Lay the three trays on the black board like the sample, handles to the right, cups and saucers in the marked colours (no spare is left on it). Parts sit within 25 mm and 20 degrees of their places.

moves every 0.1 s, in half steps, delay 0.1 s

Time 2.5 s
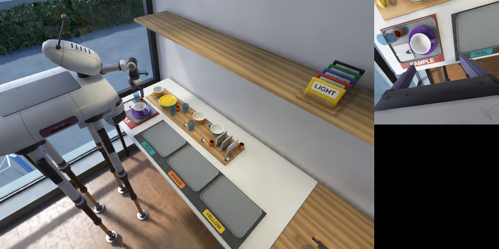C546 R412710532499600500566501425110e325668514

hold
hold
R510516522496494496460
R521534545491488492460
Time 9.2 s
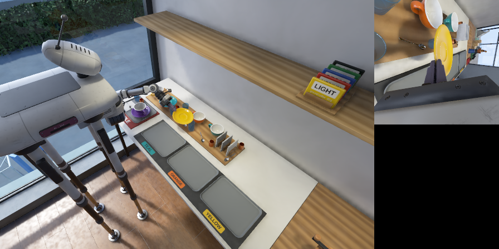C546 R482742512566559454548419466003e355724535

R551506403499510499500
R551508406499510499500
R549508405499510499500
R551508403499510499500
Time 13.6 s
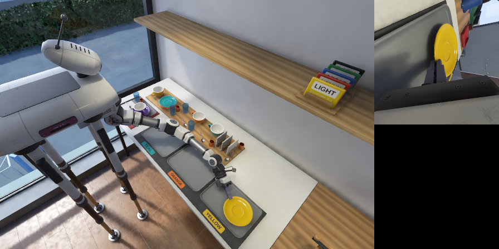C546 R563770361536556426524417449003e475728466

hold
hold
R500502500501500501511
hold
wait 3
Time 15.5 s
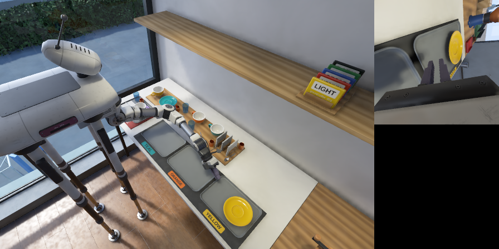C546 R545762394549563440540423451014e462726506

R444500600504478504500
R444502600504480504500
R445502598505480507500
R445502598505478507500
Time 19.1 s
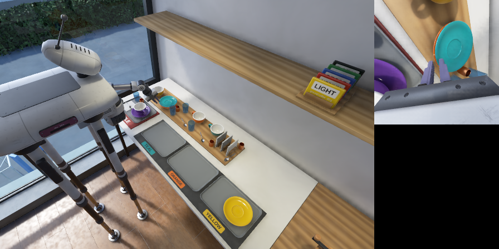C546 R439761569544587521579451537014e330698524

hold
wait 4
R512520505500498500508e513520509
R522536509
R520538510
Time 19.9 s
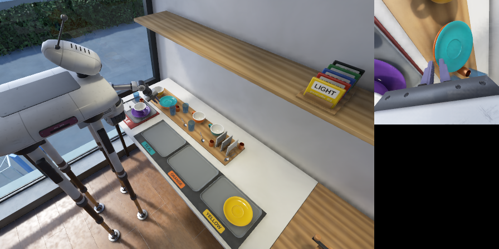C546 R441764570544587522579451538014e332701525

R513526506
R507512504
hold
hold
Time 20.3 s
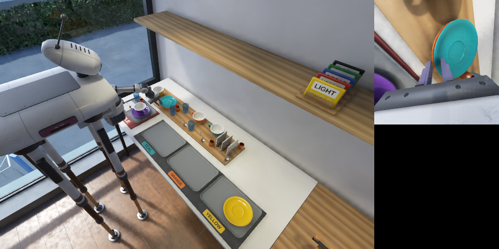C546 R444769571544587522579451538022e334703527

hold
hold
hold
R500500500500500500478
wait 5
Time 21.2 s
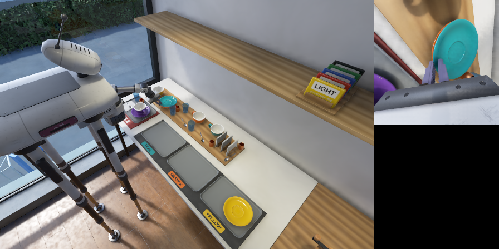C546 R444768571544587522578451538009e334703527

hold
hold
R499504499501500499500
R500500500504500493500
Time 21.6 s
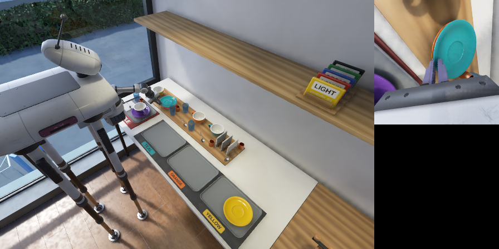C546 R444768571546586523577448537008e333704526

R499496501506500484500
R499490501511500475500
R499486501515500471500
R499482501515500471500
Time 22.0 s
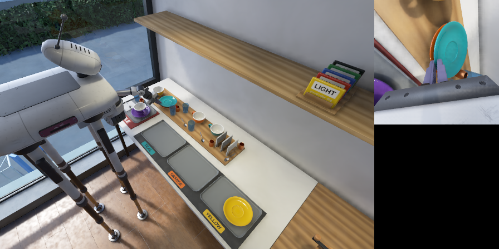C546 R444766571561574529567432531005e326712517

R499472501514502472500
R500460500511506475500
R502438491507516483500
R504412477504528490500e482436500
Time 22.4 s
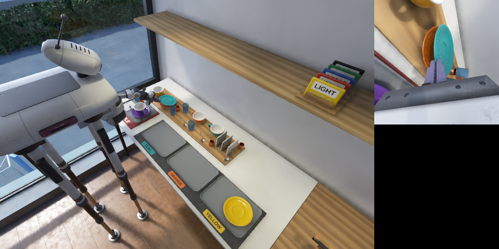C546 R444759571573560532556420524003e322716511

R506406451501536496500e486446498
R509424423501540499500e488478489
R512452401501540499500
R513480389500542497500
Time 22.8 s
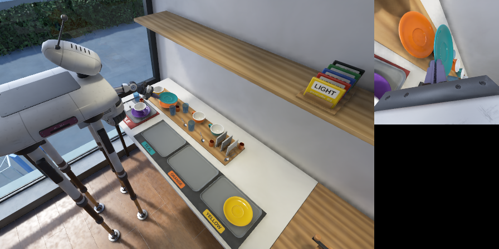C546 R446742559580559511558419508003e319705510

R514502384500542497500
R514518384499542499500
R513530386500542500500
R513534386500542500500
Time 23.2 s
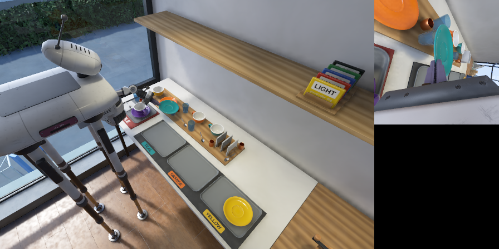C546 R449744531579559483557419488003e318713507

R513534386499540499500
R512534387499540499500
R512536390499540499500
R512538393499540499500
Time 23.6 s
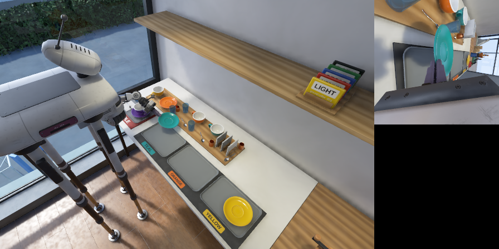C546 R451751509572558462552419473003e321718508

R512540396500540500500
R511542400500540500500
R509548417499534499500
R507554447499522499500
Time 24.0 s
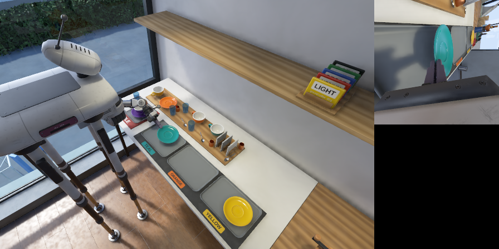C546 R454760487557559442542419459003e328723515

R503552476499512499500
R501540493
R500526500
R499514501
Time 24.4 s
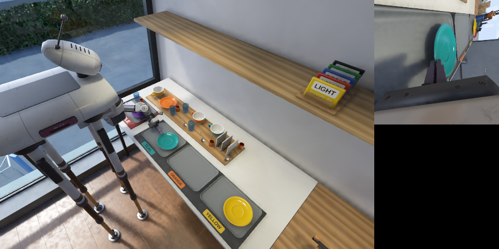C546 R454770482554556437537417458003e333730516

hold
hold
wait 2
R500500500500500500500
hold
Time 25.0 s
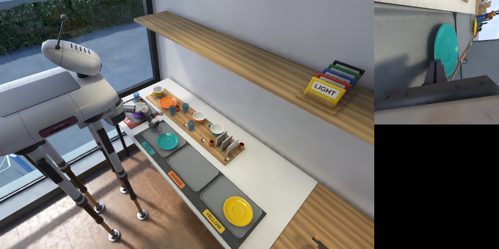C546 R454770482554556437537417458004e333730516

hold
hold
R500500500500500500500
hold
hold
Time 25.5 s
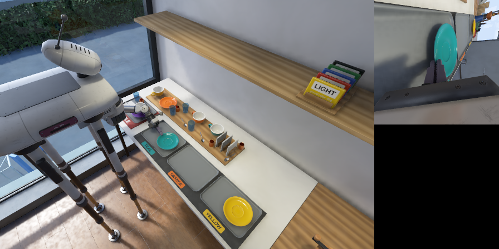C546 R454770482554555436536416459003e332730515

hold
R500502500501500501511
hold
hold
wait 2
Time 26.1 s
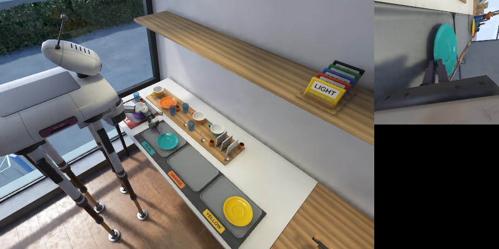C546 R454771482554555436536416459014e332730515

hold
R496496504503500503500
R484480521507496507500
R475466537507490507500
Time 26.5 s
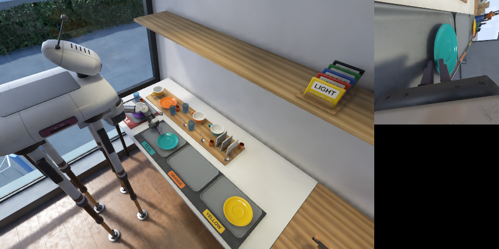C546 R454770483553557437538418458014e331727516

R479462548506484505500
R487468560507478507500
R490480587509470508500
R488488607509464511500
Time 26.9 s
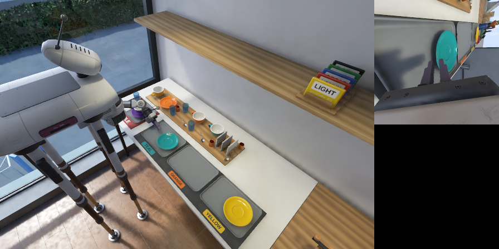C546 R450763493557562447546422458014e326721514

R487492617508462512500
R486496618507462514500
R485496620507462514500
R484496617507462514500
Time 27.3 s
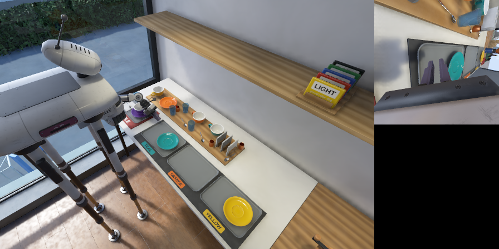C546 R446761520563571470565430471014e322710514

R484498617505464515500
R483498619505464515500
R482500617505462515500e515468522
R481500614502462515500
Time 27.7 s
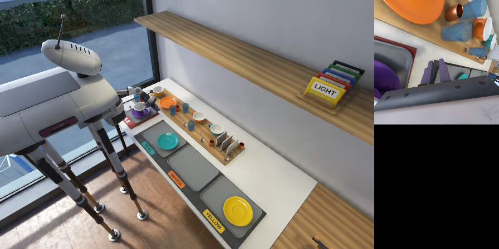C546 R443761546560579490578439488014e325702518

R483504613500462516500
R484510606501466514500
R485516583501472511500
R488520556501478508500
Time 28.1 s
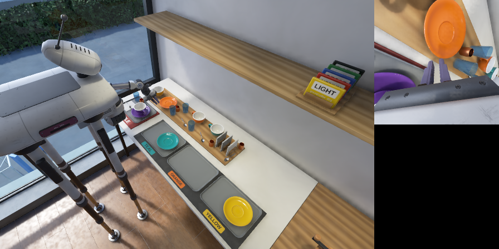C546 R439761567553585504585447507014e329697523

R493514529500488506500
hold
hold
hold
